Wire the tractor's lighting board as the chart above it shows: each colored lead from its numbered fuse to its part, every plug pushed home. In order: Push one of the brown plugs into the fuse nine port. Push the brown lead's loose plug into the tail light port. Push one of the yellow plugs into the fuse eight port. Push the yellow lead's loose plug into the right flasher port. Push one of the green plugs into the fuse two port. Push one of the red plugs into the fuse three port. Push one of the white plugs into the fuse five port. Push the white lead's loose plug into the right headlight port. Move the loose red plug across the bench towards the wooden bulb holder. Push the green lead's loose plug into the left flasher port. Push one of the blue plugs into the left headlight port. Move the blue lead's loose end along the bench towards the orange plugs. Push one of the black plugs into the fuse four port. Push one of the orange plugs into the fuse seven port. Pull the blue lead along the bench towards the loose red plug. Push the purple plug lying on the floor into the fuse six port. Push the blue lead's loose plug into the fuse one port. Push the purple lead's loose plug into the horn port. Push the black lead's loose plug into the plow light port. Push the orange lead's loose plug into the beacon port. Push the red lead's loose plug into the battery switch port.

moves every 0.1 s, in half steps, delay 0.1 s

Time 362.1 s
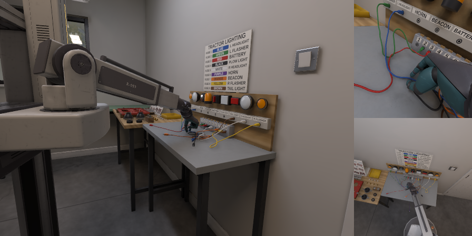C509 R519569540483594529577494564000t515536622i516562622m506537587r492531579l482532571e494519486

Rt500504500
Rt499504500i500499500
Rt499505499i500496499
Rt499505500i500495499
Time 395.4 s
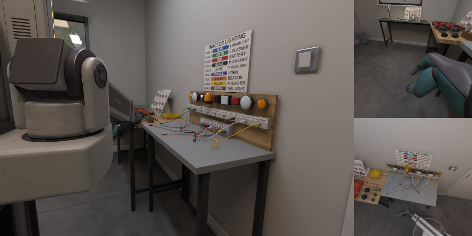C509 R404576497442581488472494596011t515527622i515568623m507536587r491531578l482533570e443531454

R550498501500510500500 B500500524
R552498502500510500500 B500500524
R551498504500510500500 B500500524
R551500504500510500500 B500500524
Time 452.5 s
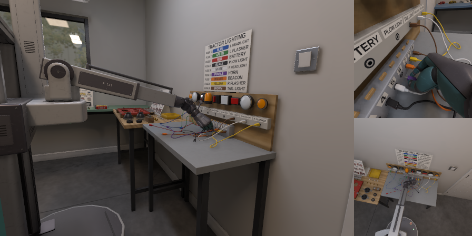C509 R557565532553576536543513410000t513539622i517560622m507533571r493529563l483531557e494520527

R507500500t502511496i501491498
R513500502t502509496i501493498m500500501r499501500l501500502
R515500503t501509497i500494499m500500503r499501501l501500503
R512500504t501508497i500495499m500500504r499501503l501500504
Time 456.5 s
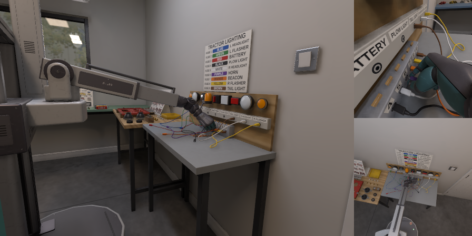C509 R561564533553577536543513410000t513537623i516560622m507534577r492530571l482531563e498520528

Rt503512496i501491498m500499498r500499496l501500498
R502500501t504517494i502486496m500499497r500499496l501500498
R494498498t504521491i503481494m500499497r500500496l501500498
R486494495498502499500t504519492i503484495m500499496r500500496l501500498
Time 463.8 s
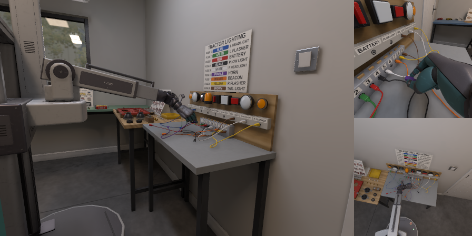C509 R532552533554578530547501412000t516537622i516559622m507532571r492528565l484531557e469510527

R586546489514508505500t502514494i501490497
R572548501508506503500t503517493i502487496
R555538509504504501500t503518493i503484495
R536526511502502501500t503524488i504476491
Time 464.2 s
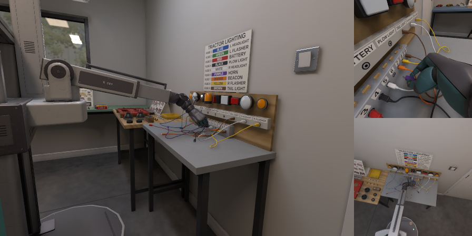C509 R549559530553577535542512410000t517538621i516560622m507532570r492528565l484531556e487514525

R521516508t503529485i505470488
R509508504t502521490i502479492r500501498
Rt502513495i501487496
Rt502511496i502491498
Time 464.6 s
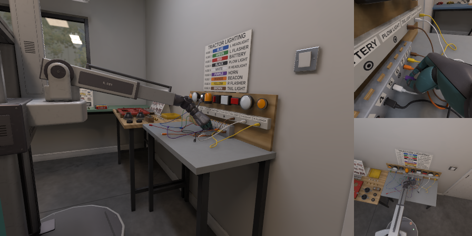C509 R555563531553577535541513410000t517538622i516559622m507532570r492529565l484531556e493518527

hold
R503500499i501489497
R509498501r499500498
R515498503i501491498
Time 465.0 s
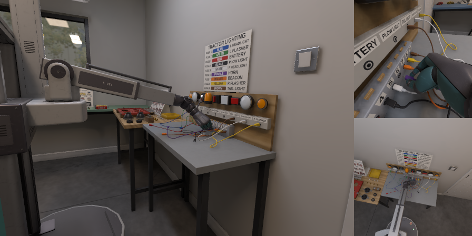C509 R555563531553577535541513410000t517538622i516560622m507532570r493529564l484531556e493518527

R517500504t501511496l500500501
R512500504
R509500504
R506500502
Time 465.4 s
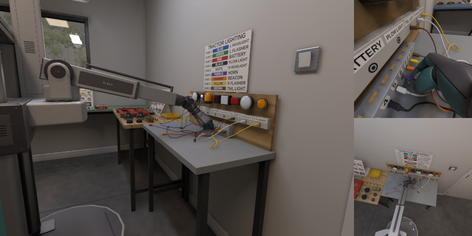C509 R558563532553577535541513410000t517538622i516560622m507532570r492529564l483531556e496517528

Rt503512495i502489497
R504502501t504514494i502487496
Rt504516493i502485496
Rt504519491i503481494
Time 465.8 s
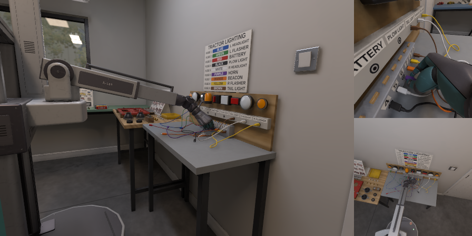C509 R558563532553577535541513410000t517539622i516560622m507532570r492529564l483531556e496517528

Rt505528485i505471488m500500501
R505500503
R507500505t505525487i505474490
R510502507t505524488i504475490m500500499
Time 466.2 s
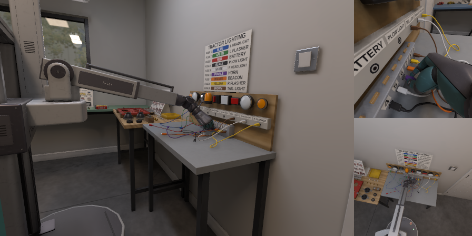C509 R558562533553577535541513410000t517539621i517560622m507532571r492529564l483531556e496517528

R513504509t505523489i504476491
R515504513t505522490i504477492
R514504515
R515506517i504475491
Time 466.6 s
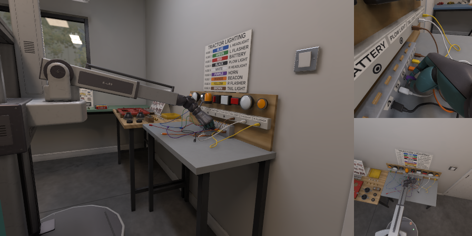C509 R559562533553578535541513409000t515540621i516561622m507532570r492529564l483531556e498518529

R513506516
R512504511t506520490i503476491
R513506509t502520490i503474490
R515504506
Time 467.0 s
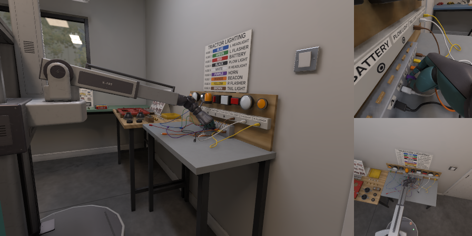C509 R560563534553578534540513409000t516541621i519562622m507532570r492529564l483531556e498518530

R515504503t503524487i500469487
Rt506528484i503466484
Rt507529483i504465484
hold
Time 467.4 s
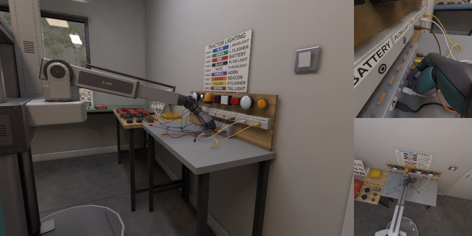C509 R561562534553578535540513409000t512541620i517561622m507532570r492529564l483531556e499518530

Rt508529484
Rt506521490i504475491r500500499
R505504503t502506498i501493499l500500501
R503502502t500499500i499500500r500500499l500500499
Ri499501500r499500500l501500500
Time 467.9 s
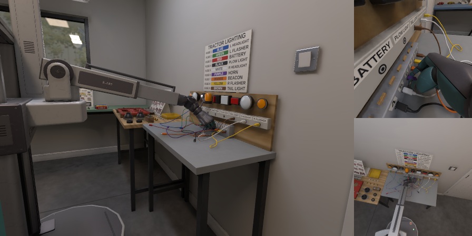C509 R561562534553577535541513410000t512539621i516562622m507532570r492529564l483531556e499517530

R503500499r499500500l501500500
Rt500500499i500501500r500501500
R497494498t500498499i499503500r501500500
R483482493t500497499i499504500
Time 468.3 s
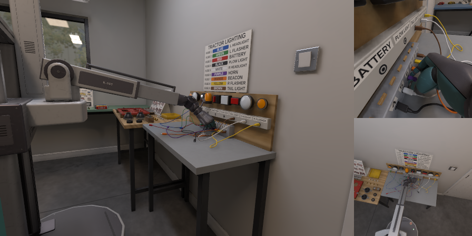C509 R561562534553577535541513410000t512537620i516564622m507532570r492529565l483531556e499517530

R465466495500504500500r500500499
R442450506497510501500t501495501i500501500m500501507r499500503l500499504
R426442519493516500500t502494502i500501500m500501506r499501507l499500509
R416446537491520499500t503493502i500502500m500502511r499501505l500500507
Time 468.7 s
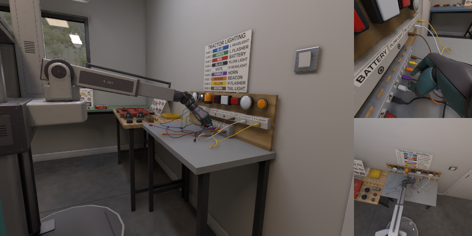C509 R551554534554578531537512408001t512534620i515566623m507532573r492529567l483530558e492511530

R413456552491524499500t502495501m500502507r500501503l500502509
R412470563490526500500m500501504r500501503
R415484570490526500500t501498500m499501503r500501503
R417498577490528500500m499501503r500501503
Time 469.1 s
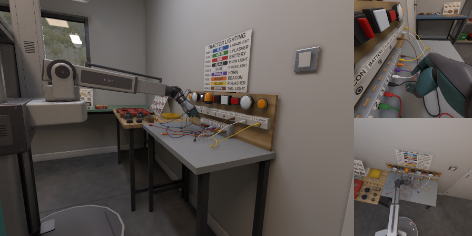C509 R530545546560579514518504402009t515528622i515568623m507534581r492531574l482531568e474504550

R419508578490528500500r500501503l500501502
R421520579489528502500m500501503l500501502
R424532578489528502500m500501503l500501502
R429544575490528500500
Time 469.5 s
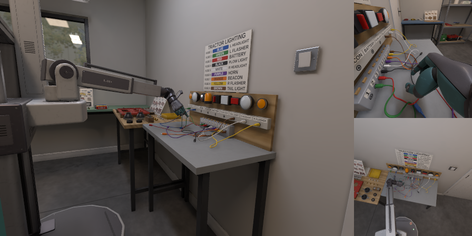C509 R515547560561579498500497400010t515527622i515568623m506535585r492532577l482532569e466507567

R435550565490526500500
R447552551492522502500
R462550537494518501500
R478540521496512502500
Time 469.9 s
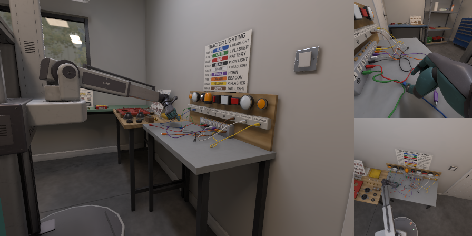C509 R502557571560578482483491402011t515527622i515568623m506536586r492532578l482532570e460517586

R489528509497506501500
R496516502
hold
hold
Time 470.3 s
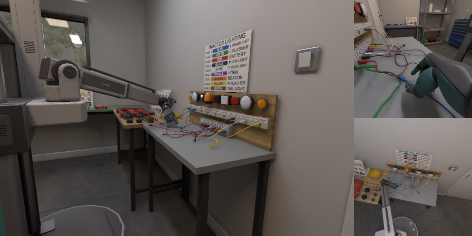C509 R499562573559578478479489403011t515527622i515568623m506536586r492532578l482532570e459524592

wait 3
R504500498
hold
hold
R503500495499502502500
R513504485501506503500
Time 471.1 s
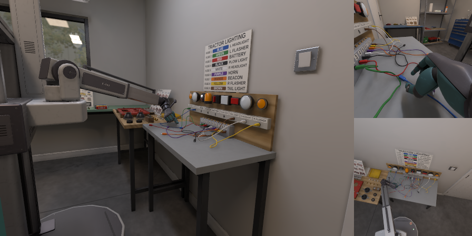C509 R500562573559578478479489403011t515527622i515568623m506536586r492532578l482532570e460523591

R523510474502510501500
R523520470502510501500
R520524475499508502500
R513524485499506502500
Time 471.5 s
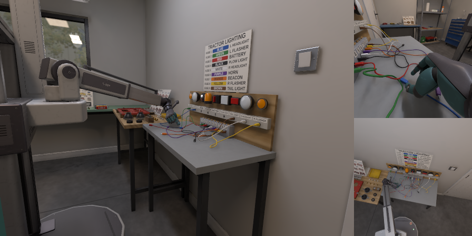C509 R504565568557578475473489404011t515527622i515568623m506536586r492532578l482532570e466526588

R505522493
R501518498
R503512499
R507508497
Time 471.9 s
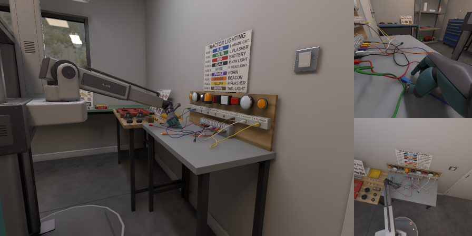C509 R504569567556578473471488405010t516528621i515568623m506536586r492532578l482532570e467529588

R511506495t498499501
R514506497t497498501
R514506500
R514506505t496496502
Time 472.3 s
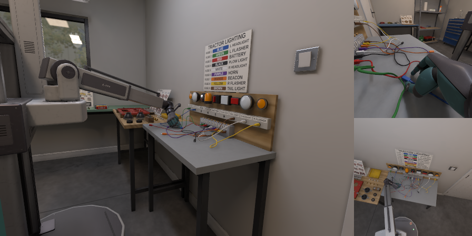C509 R506570567556578474471489405008t517530621i515568623m506536586r492532578l482532570e468529588

R510506507t497497501
Rt498499502i500497500
Rt499500502
Ri500497500
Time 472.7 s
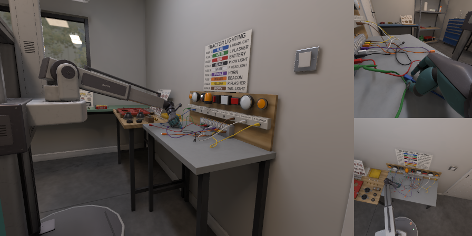C509 R507570568556578474471489405002t517534621i515567623m506536586r492532578l482532570e469530589

Rt498501501i500496499
Rt498501501i501495499
R504506498t497501501i500498500
Rt497499501i499506501
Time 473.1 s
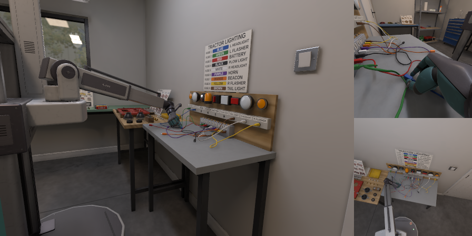C509 R507570568556578474471489405000t517537621i516563622m506536586r492532578l482532570e469530589

R504504498t499510496i501492499m500500499r500499498l501500499
Rt501524488i504475492m500498496r500499496l501499496
Rt503533481i507464485l502499496
Rm500498496r500499496l502499496
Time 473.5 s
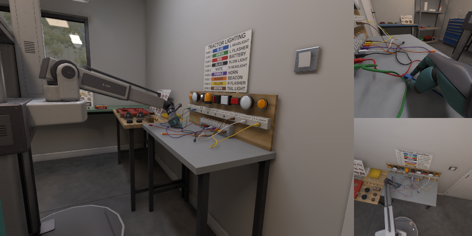C509 R507570568556578474471489405000t518540620i516562622m506536585r492531576l482532569e470530589

Rt503532482i507466485m501498496r500499496l502500496
Rt503531482m501498496r500499496l501499496
R497500501t502530483i506467486m500499496r500499496l501499496
R493498503t502528484i506469487m500499496r500499496l500499496
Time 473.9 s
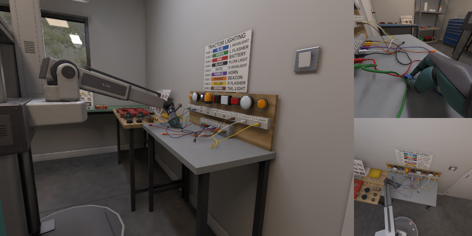C509 R507570568556578473471488405000t518541621i516562622m507533581r492530571l483531562e469530589

R488494506t501524487i505473490m500499496r500499496
R484490509t500516493i503481495m500499496r500499496l500500497
R482486509t499510496i502488497m500499496r500500496
R480482508t499510496m500499496r500500496l501501498
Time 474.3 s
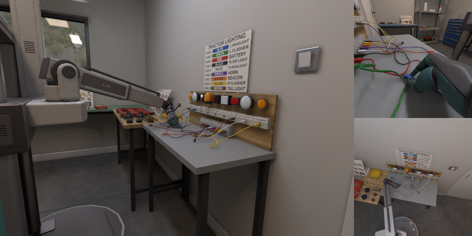C509 R504569569556578474471488405000t517541621i516562622m506533577r492529567l483530559e467529590

R472466512500496500500i502490498m501499496
R465448515503490499500i501491498m501500496r499500497
R473432511503480499500t501511496
R493424503504472501500m500500497l500500501
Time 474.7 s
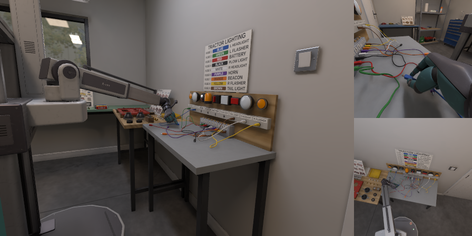C509 R498562572557579476475489404000t516540621i516562622m507532572r492529564l483531556e460522591

R520438492506466499500t502513495i501490498m500500498
R543458484506462499500t502512495i501491498
R562480477506462499500t503514494i502489497
R574500474506464499500t503516493i502487497
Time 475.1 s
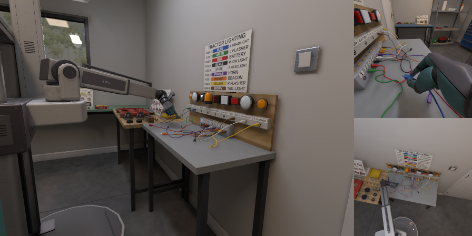C509 R501549572561579493498493400000t516540622i516562622m507532570r492529564l483531556e455510583

R583520475507462497500t503518492i503483495
R588534478507462497500t503524487i504475491
R588544488506466499500t504526485i505471489
R584550498506472499500t504528484i504470488
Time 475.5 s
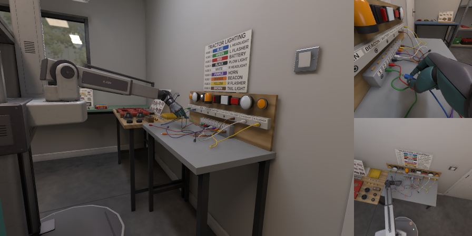C509 R520553568560579515528497404000t517541621i519562623m507532570r492529564l483531556e465513567

R570546505506480499500t505529483i503467486
R556536507503486499500t505529482
R539526507t503529483
R524518507t503528484i506468487
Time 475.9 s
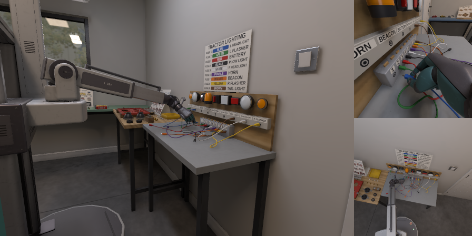C509 R534561570557578525540499408000t517542620i516563622m507532570r492529564l483531556e475520565

R512508504t502525487i505472489
R506502499501498498500t501517493i503480494r500500498l501500500
Rt501510496i502487497
Rt501512496
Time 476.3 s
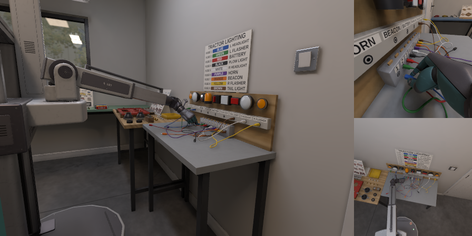C509 R536563570557578526541499409000t515541621i516562622m507532570r492529564l483531556e476521565

R503500499t501512495r500500499
R509498504i502489497
R515496506t502513495i502491498l501500501
R518498505t502512495i501491498
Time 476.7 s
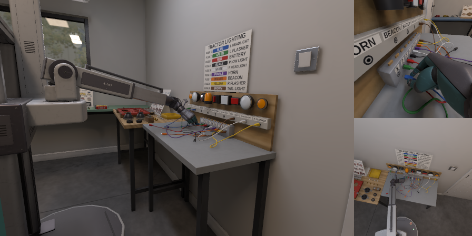C509 R536563571557578526541500409000t515540622i516562622m507532570r492528563l483531556e476521565

R515500503t502513495i501487497
R510500502t502514494i502485496
R506500502t502513494
Rt503516493i503484496
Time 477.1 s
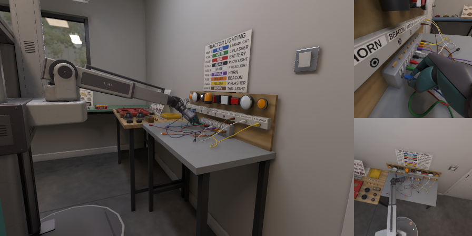C509 R539562572557578526541500409000t515541621i516563622m507532570r492528564l483531556e479521566

R504502501t503518491i503481494
Rt504523488i504475491
Rt504525487i504473490
Rt505528485i506470489
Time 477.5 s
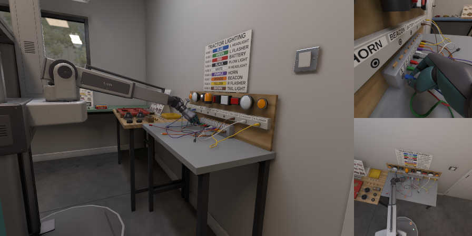C509 R540562572557578525541500409000t515542621i516562622m507532570r492528564l483531556e479521567

Rt505531481i506466485
R506502502t506531481i507465485
R508502503t504527484i506469487
R511504505t504524487i505473490
